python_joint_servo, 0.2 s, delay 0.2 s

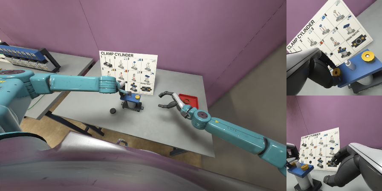R joints 44 43 -82 106 -34 -14 148, 427 -8 154, 2 87 -50, 98 9 19, 46, tips 15 17 125, 21 77 125, 4 77 125. L joints 64 56 -89 125 27 -79 90, 427 232 145, 0 0 -100, -98 -21 0, 10, tips 15 -29 124, 15 -65 125, 7 -44 63. Torso joints 437. Base. Head 14 54. Camera 102 17 634, 57 14 -81, 25 -97 0
right.servo_j([0.763, 0.750, -1.438, 1.842, -0.596, -0.247, 2.579])
right.gripper.move(0.046)
right.move_thumb(0.015, 0.017, 0.125)
right.move_index(0.021, 0.077, 0.125)
right.move_middle(0.004, 0.077, 0.125)
left.servo_j([1.121, 0.974, -1.549, 2.173, 0.465, -1.371, 1.565])
left.gripper.move(0.010)
left.move_thumb(0.015, -0.029, 0.124)
left.move_index(0.015, -0.065, 0.125)
left.move_middle(0.007, -0.044, 0.063)
torso.move(0.437)
base.move(0.000, 0.000, 0.000)
head.move(0.249, 0.948)

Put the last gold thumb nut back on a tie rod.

right.servo_j([0.765, 0.752, -1.440, 1.845, -0.594, -0.249, 2.579])
right.move_thumb(0.015, 0.016, 0.125)
left.servo_j([1.362, 1.137, -1.792, 2.061, 0.849, -0.675, 0.660])
left.gripper.move(0.000)
left.move_thumb(0.016, -0.043, 0.120)
left.move_index(0.017, -0.050, 0.121)
